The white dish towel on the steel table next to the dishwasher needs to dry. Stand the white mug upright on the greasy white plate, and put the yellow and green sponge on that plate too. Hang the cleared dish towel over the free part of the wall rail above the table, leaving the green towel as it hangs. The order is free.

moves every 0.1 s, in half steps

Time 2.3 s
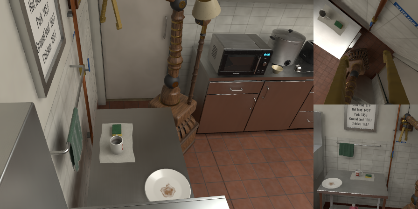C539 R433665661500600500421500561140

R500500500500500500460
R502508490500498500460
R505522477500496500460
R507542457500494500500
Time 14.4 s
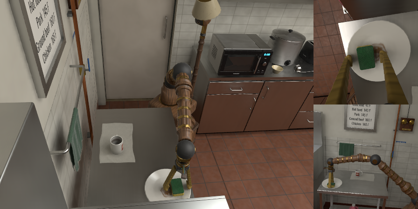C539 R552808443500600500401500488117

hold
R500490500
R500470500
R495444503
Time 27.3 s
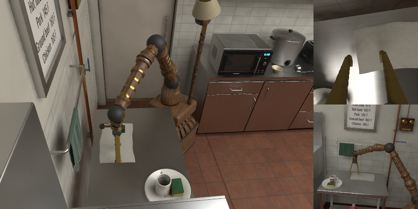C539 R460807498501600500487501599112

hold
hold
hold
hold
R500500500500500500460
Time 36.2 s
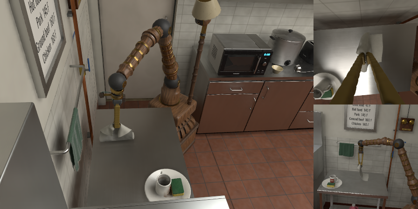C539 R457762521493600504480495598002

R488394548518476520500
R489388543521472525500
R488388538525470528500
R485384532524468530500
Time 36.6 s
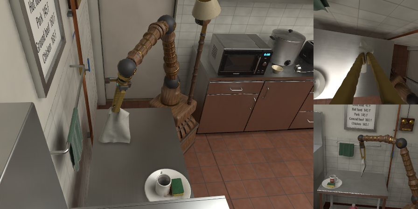C539 R454738531473595515462476589002

R486386526526466532500
R486384519526464532500
R485386515526464532500
R486388509525464534500
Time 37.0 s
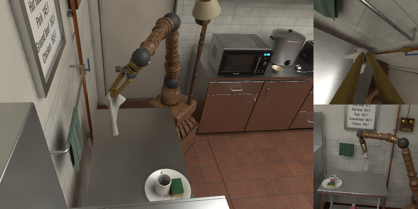C539 R450712535448583520449451570002

R485388505525466534500
R485386501525466534500
R484388499526464532500
R482386498525464534500
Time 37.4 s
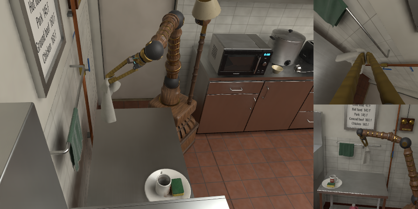C539 R447687535425564516447428545002

R482382496523464534500
R482382496524464532500
R480382498522466531500
R478382495520468531500
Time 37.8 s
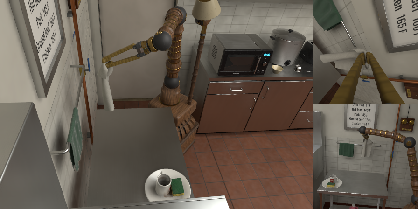C539 R443661534410544504458411518002

R476382497518470528500
R474382497517472524500
R472384496514476521500
R472392496511484517500
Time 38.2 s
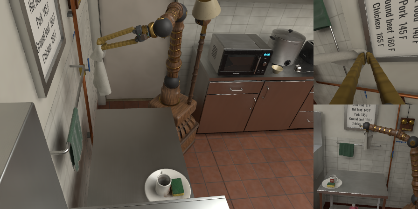C539 R437635534405529491471404500002

R474404497506490511500
R480426498
R486452499499498504500
R492478498
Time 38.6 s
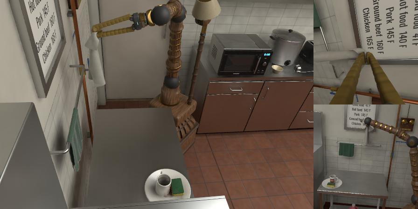C539 R433621533404527489474404497002

hold
R500500498
hold
hold
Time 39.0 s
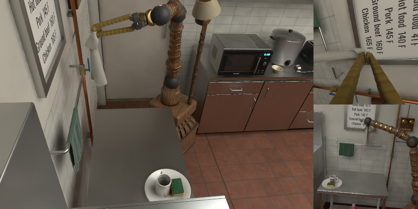C539 R433621533404526489474403497002

hold
hold
R500502500
hold
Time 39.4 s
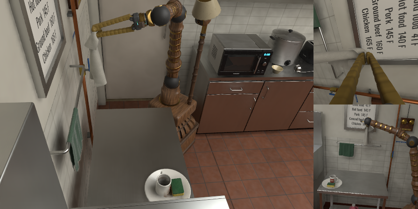C539 R433621533404526489475403497002

hold
R500498500
hold
hold
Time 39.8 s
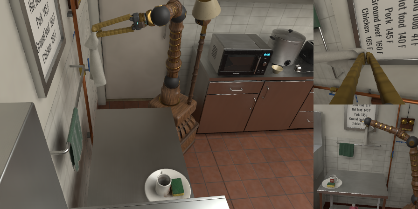C539 R433621533404526489474403498002

hold
R470500498
R436500494
R408500493
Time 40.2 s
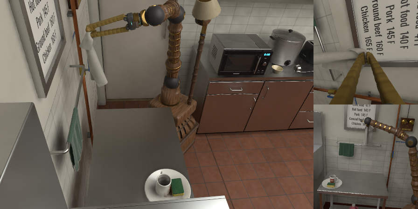C539 R424621532404526489474403497002

R391498495
R385516492
R395534492
R431568496
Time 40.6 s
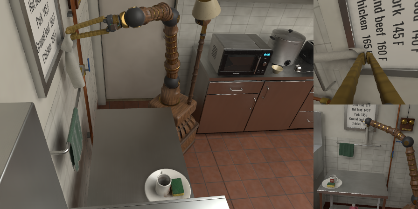C539 R400627530404526489474404497002

R469600500
R494616501
R500622500
R502622500
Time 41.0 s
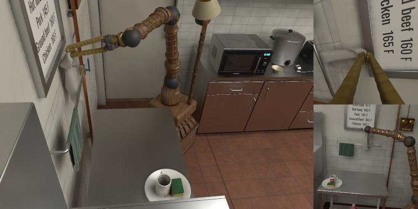C539 R399653530404524488476403498002

R502620500
R510618502
R524610503
R552578507
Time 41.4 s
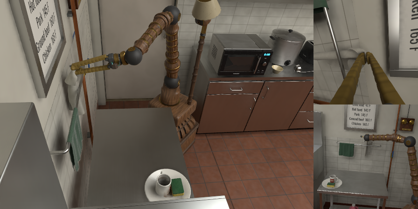C539 R402678531404524488476403498002

R576544510
R585526512
R586524510
R579530511
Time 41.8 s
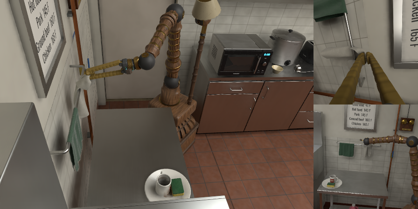C539 R421684533404525488476403498002

R572544509
R554564507
R536578506
R522586503
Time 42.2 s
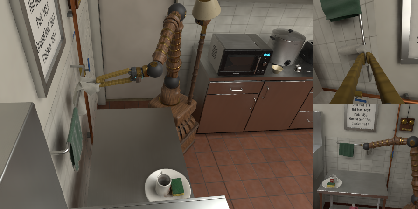C539 R432699534404525488475403498002

R512586501
R498586500
R482584498
R462578496
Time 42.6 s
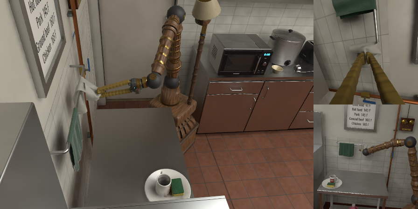C539 R430718534404525488475403498002

R448568495
R446554495
R456542495
R474524497
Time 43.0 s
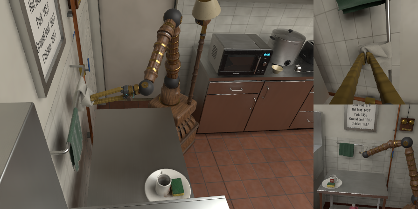C539 R419729533404525489475403498002

R492508498
R500500500
hold
hold
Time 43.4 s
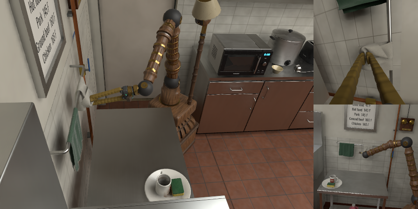C539 R419729533404526489475403498002

hold
hold
hold
R500500500500500500540
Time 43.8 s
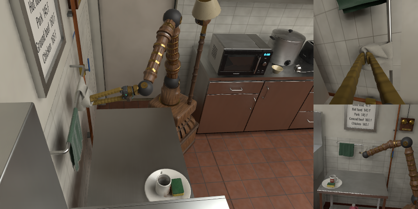C539 R419729533404526489475403498002

R500500500500500500540
R500500500500500500540
R500498500500500500540
R500498500500500500540
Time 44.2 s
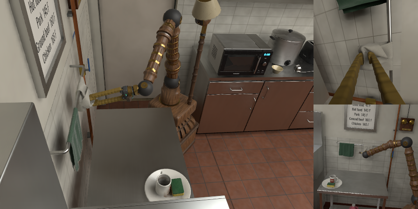C539 R419729533404526489475403497022

R500500500500500500540
R500500500500500500540
R500500502500500500535
hold
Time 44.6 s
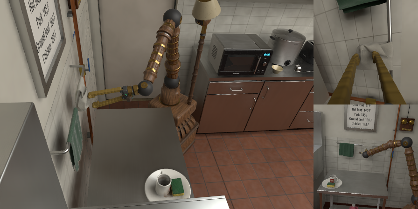C539 R419729533404526489474403497058

hold
hold
hold
R512496501
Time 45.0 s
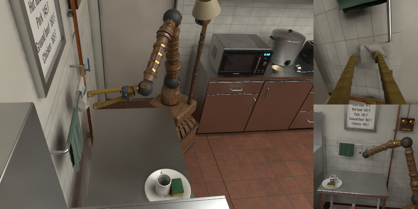C539 R419729533404526489474403497070

R532494503
R556490508
R579484511
R594482512
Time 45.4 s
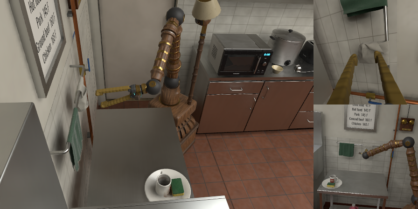C539 R433727535404525488475403498070

R596482510
R596482512
R596482512
R584486510
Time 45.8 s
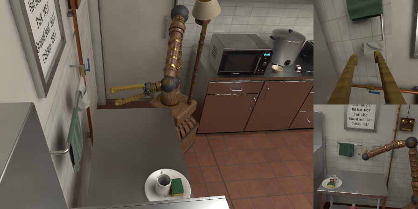C539 R454723537404525488475403498070

R562488507
R538492506
hold
R502500500
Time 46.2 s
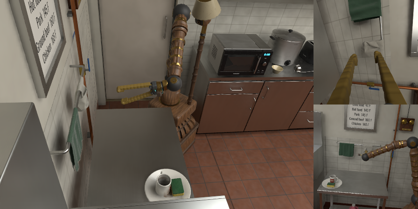C539 R461722538404526488475403498070

hold
hold
hold
hold
